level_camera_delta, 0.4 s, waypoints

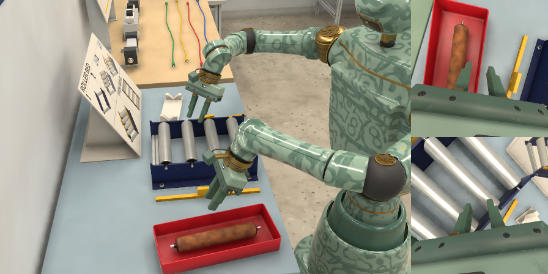R -46 768 1193, -34 90 -27, -87 -19 46, 30. L 2 779 819, -46 88 -8, -19 -1 98, 30. Camera 879, -1 58 81, 100 2 0

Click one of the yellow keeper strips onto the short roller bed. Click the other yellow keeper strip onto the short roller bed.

R510506568486548495500 L483499581499506504500
